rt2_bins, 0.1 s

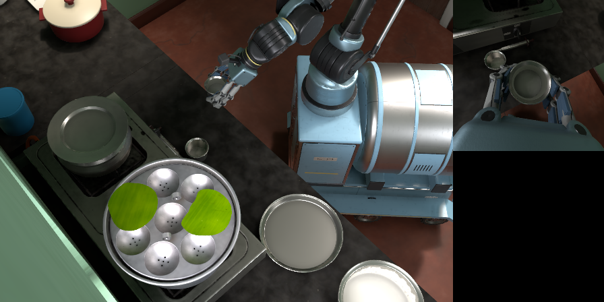R 645 256 155, 62 11 -77, 17 -98 0, 58. Camera 533 1147 1317, 5 -51 -86, -100 -6 -2

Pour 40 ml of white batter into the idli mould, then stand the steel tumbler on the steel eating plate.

0 129 132 146 128 129 123 212
